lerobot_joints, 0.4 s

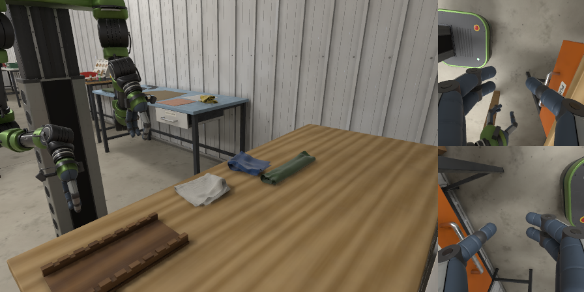R joints -17 -19 121 -27 -54 -146, 447 -171 808, 24 -4 -97, -95 18 -25, 40, tips 0 -29 146, 12 28 146, -12 28 147. L joints -25 6 134 -16 -103 -163, 446 84 987, -1 0 -100, 100 1 -1, 41, tips 0 29 145, 12 -28 146, -12 -29 146. Torso joints 598. Base. Camera 1307 -412 1279, -65 68 -34, 73 68 -1
{"right_j1.pos": -16.5, "right_j2.pos": -19.3, "right_j3.pos": 121.3, "right_j4.pos": -27.2, "right_j5.pos": -54.1, "right_j6.pos": -146.5, "right_grip.pos": 32, "right_thumb_x.pos": 0.0, "right_thumb_y.pos": -29.0, "right_thumb_z.pos": 145.6, "right_index_x.pos": 11.5, "right_index_y.pos": 28.3, "right_index_z.pos": 146.3, "right_middle_x.pos": -11.5, "right_middle_y.pos": 28.3, "right_middle_z.pos": 146.6, "left_j1.pos": -24.8, "left_j2.pos": 6.2, "left_j3.pos": 134.2, "left_j4.pos": -16.2, "left_j5.pos": -103.0, "left_j6.pos": -163.4, "left_grip.pos": 32, "left_thumb_x.pos": 0.0, "left_thumb_y.pos": 29.2, "left_thumb_z.pos": 145.4, "left_index_x.pos": 11.5, "left_index_y.pos": -28.3, "left_index_z.pos": 146.4, "left_middle_x.pos": -11.5, "left_middle_y.pos": -28.6, "left_middle_z.pos": 146.4, "t1.pos": 597.8, "forward.pos": 0.0, "left.pos": 0.0, "turn_left.pos": 0.0}

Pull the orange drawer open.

{"right_j1.pos": -24.6, "right_j2.pos": -17.1, "right_j3.pos": 112.4, "right_j4.pos": -50.0, "right_j5.pos": -37.0, "right_j6.pos": -126.3, "right_grip.pos": 32, "right_thumb_x.pos": 0.0, "right_thumb_y.pos": -29.8, "right_thumb_z.pos": 145.5, "right_index_x.pos": 11.5, "right_index_y.pos": 28.4, "right_index_z.pos": 146.4, "right_middle_x.pos": -11.5, "right_middle_y.pos": 28.6, "right_middle_z.pos": 146.7, "left_j1.pos": -16.2, "left_j2.pos": 8.6, "left_j3.pos": 131.0, "left_j4.pos": -12.9, "left_j5.pos": -101.1, "left_j6.pos": -167.0, "left_grip.pos": 32, "left_thumb_x.pos": 0.0, "left_thumb_y.pos": 29.8, "left_thumb_z.pos": 145.4, "left_index_x.pos": 11.5, "left_index_y.pos": -28.7, "left_index_z.pos": 146.4, "left_middle_x.pos": -11.5, "left_middle_y.pos": -28.8, "left_middle_z.pos": 146.5, "t1.pos": 597.8, "forward.pos": 0.2, "left.pos": 0.1, "turn_left.pos": 0.0}
